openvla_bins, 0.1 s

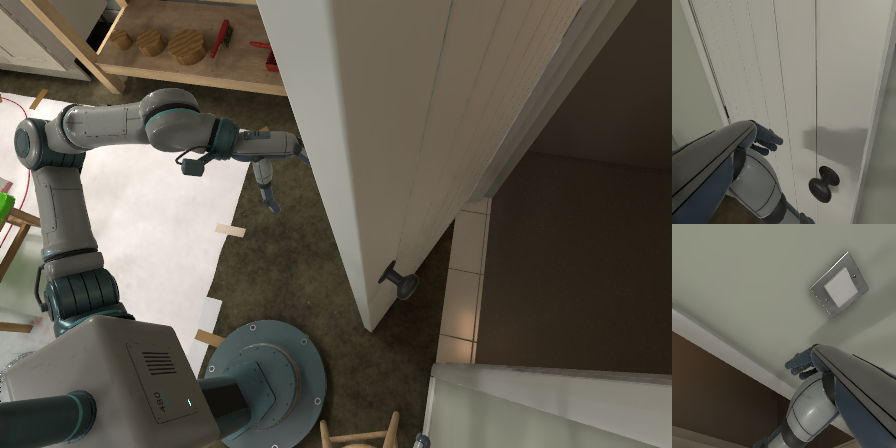R 140 268 382, 48 -77 42, 86 52 -4, 93, tips 15 -10 122, 21 103 119, 4 105 123, -13 105 119, -28 101 98. L -54 -56 610, 44 69 57, -88 47 11, 93, tips 15 10 122, 21 -103 119, 4 -105 123, -13 -106 119, -28 -102 98. Camera 1701, -10 -35 -93

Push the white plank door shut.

128 128 128 128 128 128 255 128 128 128 128 128 128 128 128 128 128 128 128 128 128 128 139 133 131 149 131 130 255 128 128 128 128 128 128 128 128 128 128 128 128 128 128 128
